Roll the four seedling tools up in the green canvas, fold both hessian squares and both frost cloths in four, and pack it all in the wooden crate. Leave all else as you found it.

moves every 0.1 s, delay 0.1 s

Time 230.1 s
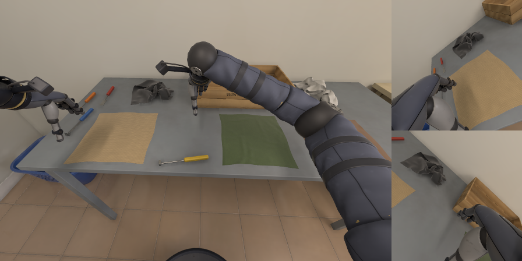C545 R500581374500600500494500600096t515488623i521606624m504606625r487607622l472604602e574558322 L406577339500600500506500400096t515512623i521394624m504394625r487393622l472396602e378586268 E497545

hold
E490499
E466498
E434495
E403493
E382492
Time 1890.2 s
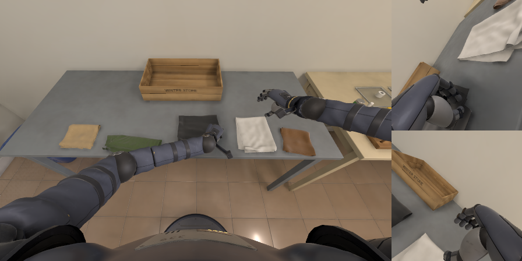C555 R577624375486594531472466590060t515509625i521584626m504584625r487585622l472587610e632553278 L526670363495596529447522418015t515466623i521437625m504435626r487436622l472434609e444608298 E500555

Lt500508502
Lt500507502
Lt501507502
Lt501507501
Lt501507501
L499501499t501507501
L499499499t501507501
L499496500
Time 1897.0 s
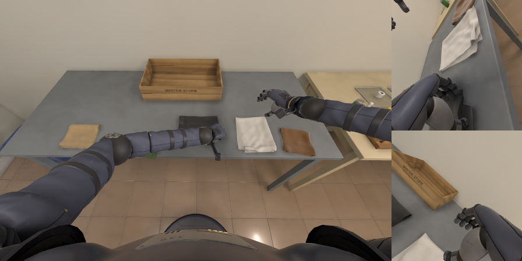C555 R577624375486594531472466590060t515509625i521584626m504584625r487585622l472587610e632554278 L526671362487594532414505450040t514478623i521424625m504422625r487424622l472422609e442598307 E500555

L502501500t501490498i500507499m500506499r500505500l500505500e503498502
L501501500500499500500t500498500m500505500r500506500l500506500
L500501501500498500500t500505501i500501500m500502500r500502500l500503500
L501501501500498500500t499511503i500497501m500499501r500499500l500499500
Lt499514503i500495501m500497501r500496500l500496500
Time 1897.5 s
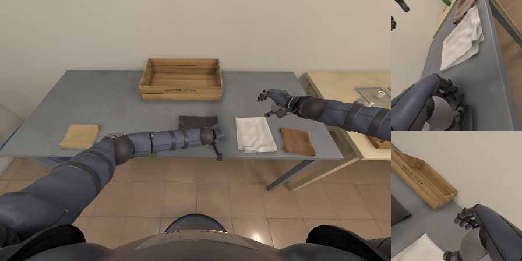C555 R577624375486594531472466590060t515509625i521584626m504584625r487585622l472587610e632553278 L527671362486594532415505447022t516467622i521432624m504429624r487429622l472428609e444598307 E500555

L501501500500499500500i500496501m500499501r500498500l500498500
Lt500509501i500498501
L500501500500499499500t501507501r500501500
L500501501t501507501
L500502500500499500500t502505501i501500500
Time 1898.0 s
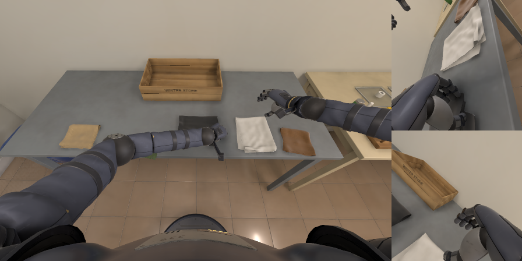C555 R577624375486594531472466590060t515509625i521584626m504584625r487585622l472587610e632553278 L528671362486594532416506446035t514478624i521428625m504428625r487427622l472425609e444598307 E500555

L500502500
Li500501500
Lt503504501
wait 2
L499501500t503503501
L499500500
L499498499t503503500
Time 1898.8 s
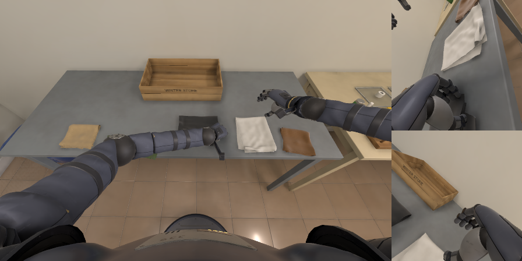C555 R577624375486594531472466590060t515509625i521584626m504584625r487585622l472587610e632553278 L528671363486594532416505445036t514479625i521428626m504428625r487427622l472425609e445598307 E500555

L499496499t503502500
L500494500
L500494501t499498500
L500494500t498497500
L500495500
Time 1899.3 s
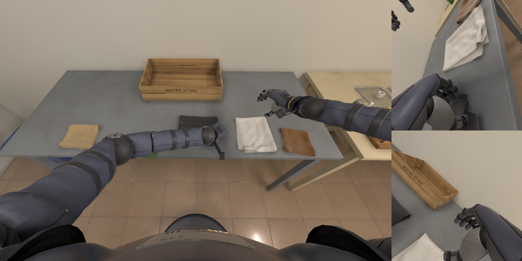C555 R577624375486594531472466590060t515509625i521584626m504584625r487585622l472587610e632553278 L528669362486594531416506445038t517481625i521428626m504428625r487427622l472425609e443598307 E500555

L500495500
L500495500
L500494500
L500494500
L500495500
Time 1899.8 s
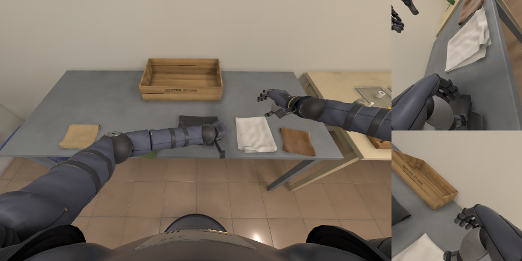C555 R577624375486594531472466590060t515509625i521584626m504584625r487585622l472587610e632553278 L528665362486594532416506445036t515479625i521428626m504428625r487427622l472425609e442597308 E500555

L499496500
L499495500499499500500
L499495500
L498495501
L497495501500499499500
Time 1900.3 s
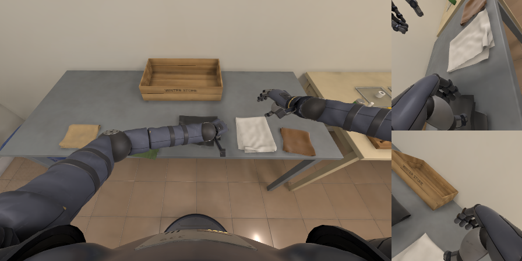C555 R577624375486594531472466590060t515509625i521584626m504584625r487585622l472587610e632553278 L528663362485594531417505445036t515479625i521428626m504428625r487427622l472425609e441595309 E500555

L497495501
L496495501500499499500
L496495502499498499500
L496495502
L495495502500498499500
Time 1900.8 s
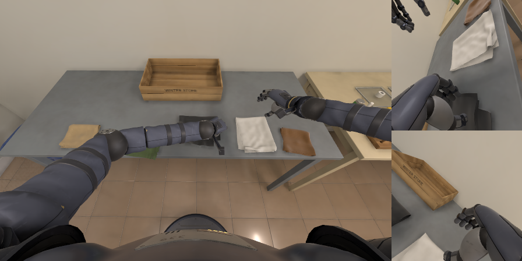C555 R577624375486594531472466590060t515509625i521584626m504584625r487585622l472587610e632553278 L526660363486595530418506443036t515479625i521428626m504428625r487427622l472425609e439595309 E500555

L494495502500498499500i500499500
L494495501499498499500
L494495502499498499500
L494495502499498498500
L493495503499497498500e493496502
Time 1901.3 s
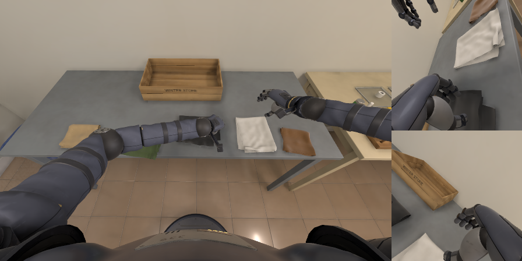C555 R577624375486594531472466590060t515509625i521584626m504584625r487585622l472587610e632553278 L523658364487595528421507440036t515479625i521427626m504428625r487427622l472425609e436594309 E500555

L492496503499497498500
L492496503499497498500r500499500
L492495503499497498500
L491495503499497499500
L491495503499497498500
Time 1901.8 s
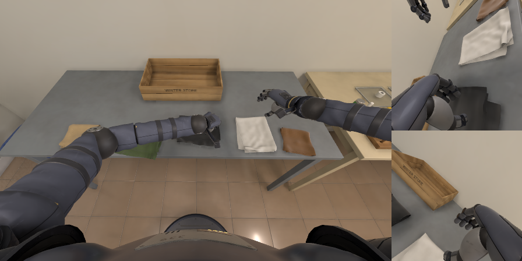C555 R577624375486594531472466590060t515509625i521584626m504584625r487585622l472587610e632553278 L518655366489596526425509435036t515479625i521427626m504428625r487427622l472425609e431593309 E500555

L491495503499497498500t500501500m500499500
L490495503499496498500
L490495504499496497500
L489496504498496497500
L489495504498496498500l500499500
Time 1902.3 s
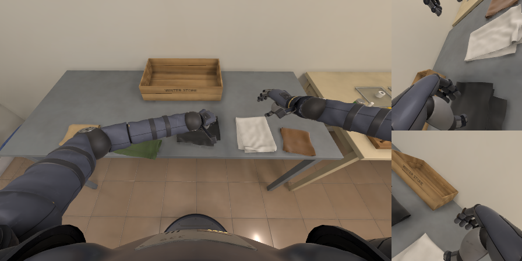C555 R577624375486594531472466590060t515509625i521584626m504584625r487585622l472587610e632553278 L514652368492597523429511430037t515479625i521427626m504427625r487427622l472425609e427593308 E500555

L489495503499496498500
L488495504499496497500
L488496504498496497500
L488496504498496497500i500499500
L487496505499495497500
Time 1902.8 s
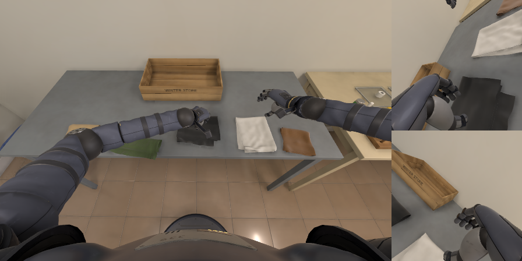C555 R577624375486594531472466590060t515509625i521584626m504584625r487585622l472587610e632553278 L507649370495598520436512424037t515479625i521427626m504427625r487427622l472424609e422592307 E500555

L487495505499495497500
L487495505498495497500
L487495505498495497500m500499500r500499500e491495499
L486495505498495497500
L486495505499495497500
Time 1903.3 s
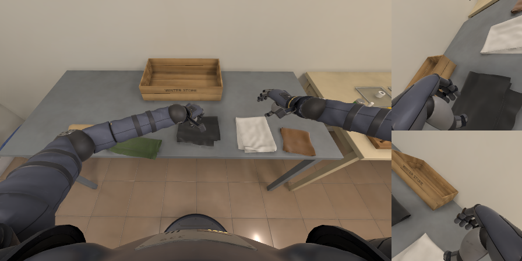C555 R577624375486594531472466590060t515509625i521584626m504584625r487585622l472587610e632553278 L500647372499599516444513418038t515479625i521427626m504427625r487426622l472424609e417591306 E500555

L486496505499495497500
L485496505498495497500t500501500i500499500l500499500
L486496505498495497500
L487496504499495497500
L491497503499496497500
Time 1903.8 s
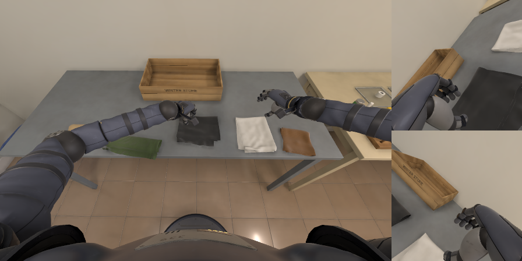C555 R577624375486594531472466590060t515509625i521584626m504584625r487585622l472587610e632553278 L493645375504599513453514413039t515480625i521426626m504426625r487426622l472423609e412590304 E500555

L494498503
L496499502
hold
hold
hold
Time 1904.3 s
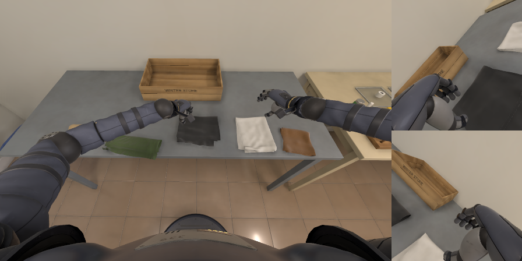C555 R577624375486594531472466590060t515509625i521584626m504584625r487585622l472587610e632553278 L489644376506599513457514411039t515480625i521426626m504426625r487426622l472423609e410590303 E500555

R489503499499500499500e496499508 L490495498
R476507499497500498500r500499500l500499500 L477490496500501500500
R463510499496501497500t500506500i500497500m500498500 L464485496500502499500
R455513498495502497500t500502500i500498500r500498500l500498500 L456482495499503499500e463478486
R452516497494502497500t500506500i500497500m500498500 L455481494499504500500e464475485
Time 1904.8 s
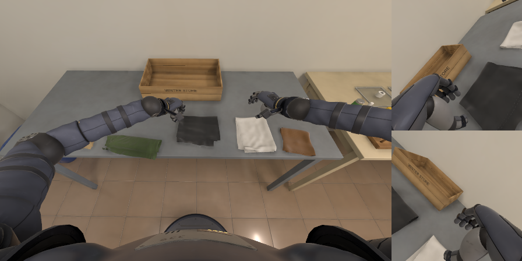C555 R565628374490596527472471592056t515512625i521583626m504583625r487584622l472586610e628554284 L478639375507599513455514412039t515480625i521426626m504426625r487426622l472423609e401587300 E500555

R452517497493502497500t500499500i500500499 L459483494500503500500e469478484
R454520496493503497500 L465485495500502500500
R456521496493503497500i500501500e467510532 L470486496500502500500
R457521496493502498500e466510529 L477490497499502500500
R458521496493502498500e464509527 L484494498
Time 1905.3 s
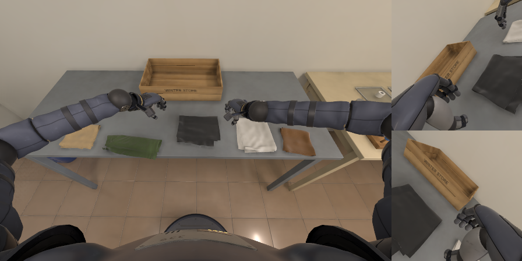C555 R540638372496599514476485596055t515512625i521582625m504582625r487583622l472585610e613560302 L458630372507599513450514414040t515480625i521426626m504426625r487426622l472423609e385575291 E500555

R459523495493502498500 L491497500500501500500
R459524495493503498500 L497499500
R459526494492503498500
R460528493491503498500
R464529492492503498500e458516512
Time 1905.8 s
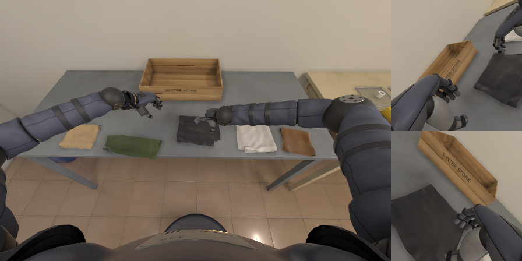C555 R515654368500600497481503598055t515512625i521582625m504582625r487583622l472585610e587570316 L454629371507599512449514415040t515480625i521426626m504426625r487426622l472423609e382573289 E500555

R469528492493503499500e463516507
R480526495496502499500e473516502
R491523498e483514499
R498519499500500500500
R500515500
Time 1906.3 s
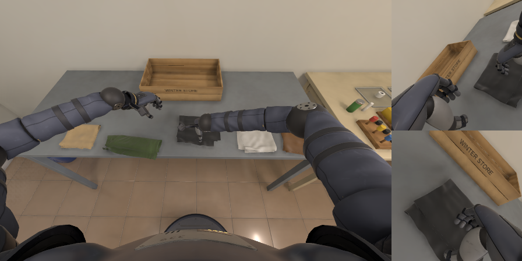C555 R505667365502599490484510598055t515512625i521582625m504582625r487583622l472585610e574577317 L455629371507599512449514415040t515480625i521426626m504426625r487426622l472423609e383573289 E500555

R500510499
R500504498500500500500
R500504493 L500500500
R500504488
R500504483
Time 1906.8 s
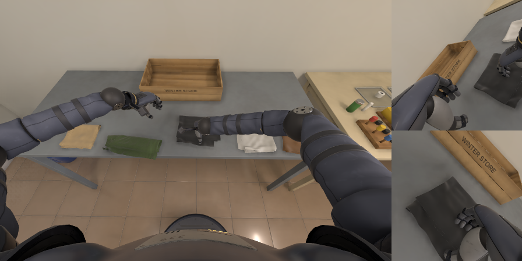C555 R505670363502600491484509598056t515512625i521583625m504583625r487583622l472585610e574580316 L455629371507599512449514415040t515480625i521426626m504426625r487426622l472423609e383573289 E500555

R501504479
R501504476i500498500
R501504475e507501498
R500504476i500497500
R501504477
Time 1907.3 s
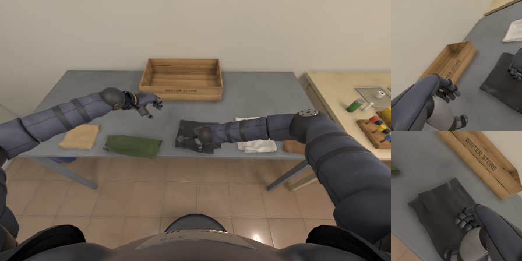C555 R505670352502600491484509598056t515512625i521583625m504583625r487583622l472585610e577581315 L455629371507599512449514415040t515480625i521426626m504426625r487426622l472423609e382573289 E500555

R501504478
R501504481i500497501
R501504485
R501503490i501496500
R501497493
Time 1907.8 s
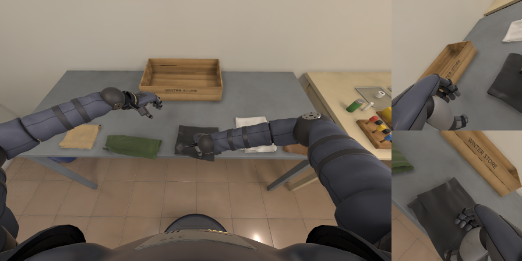C555 R505670344502600491484509598056t515512625i521583626m504582625r487583622l472585610e580582314 L455629371507599512449514415040t515480625i521426626m504426625r487426622l472423609e382573289 E500555

R501491496m500499501e503491503
R502486498500500500500i500499500
R503485495503499501500i499502500m499500500
R505486490507497502500m500500499
R508487485511495503500
